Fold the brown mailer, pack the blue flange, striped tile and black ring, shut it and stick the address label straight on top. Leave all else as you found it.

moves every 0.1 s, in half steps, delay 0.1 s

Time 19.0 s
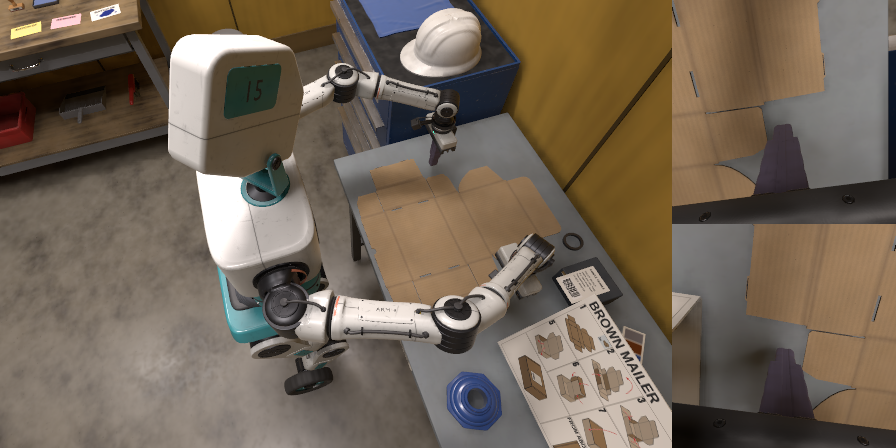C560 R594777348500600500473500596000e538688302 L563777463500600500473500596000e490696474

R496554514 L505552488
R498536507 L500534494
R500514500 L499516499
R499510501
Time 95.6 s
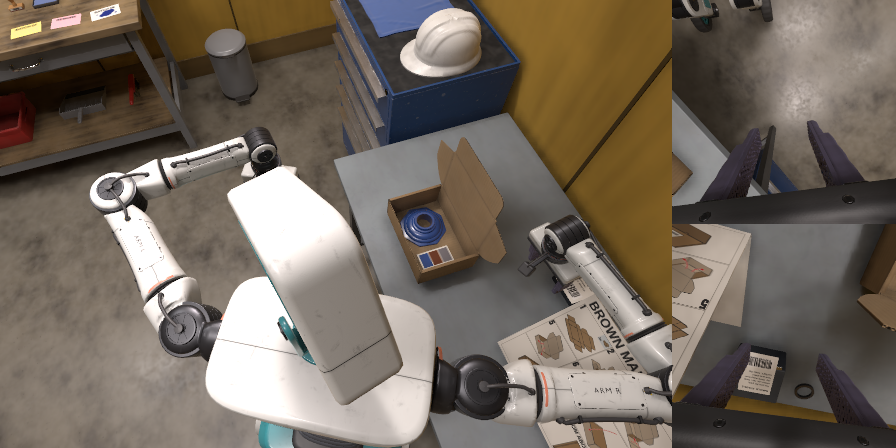C560 R614741348526596510464500593084e617673269 L445734397500600500402500522059e378662362

R592518562508500482500e499494541 Le501500499
R588522564507500483500
R581526570507500486500
R571540574505498488500
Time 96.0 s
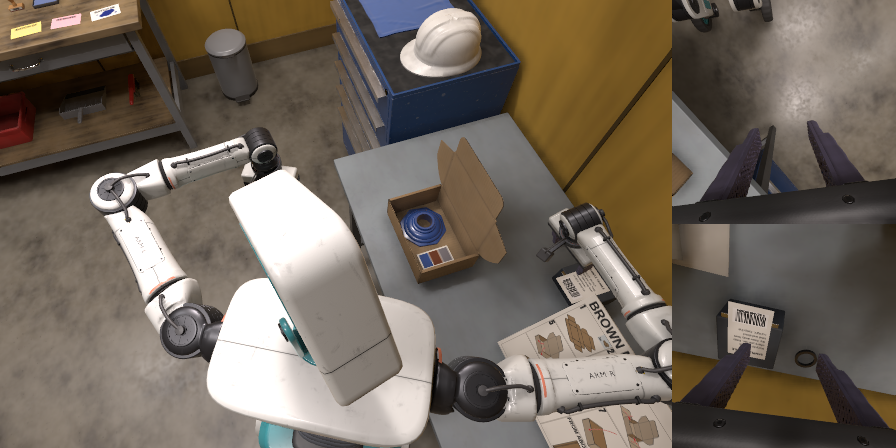C560 R634745362537592514464500593084e617672278 L445734397500600500402500522059e378662362

R566546578505498490500
R560550577505500490500
R559552579505500490500
R554548573506500492500
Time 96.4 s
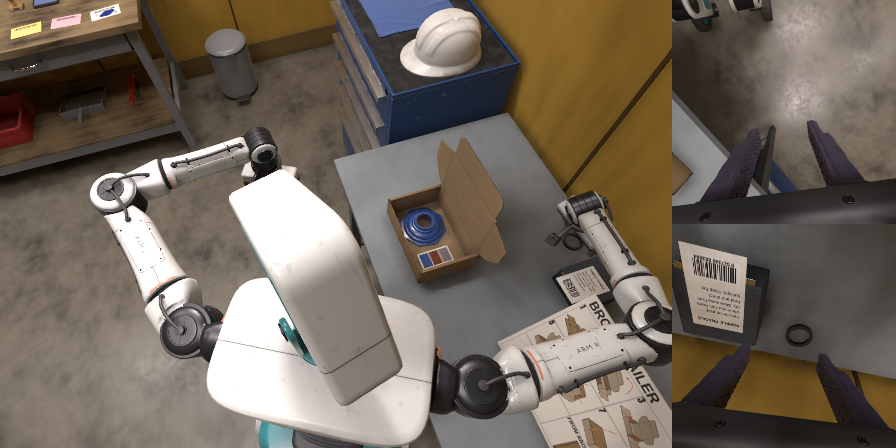C560 R648753375542589516464501593084e614674295 L445734397500600500402500522059e378662362

R533528546
R510510518503498497500
hold
hold
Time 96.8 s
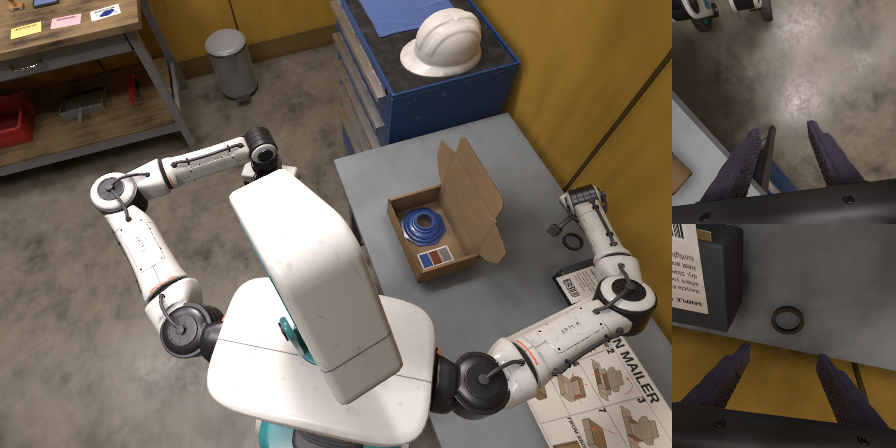C560 R657761387546587518464500593084e610678306 L445734397500600500402500522059e378662362

hold
hold
hold
R500500503
hold
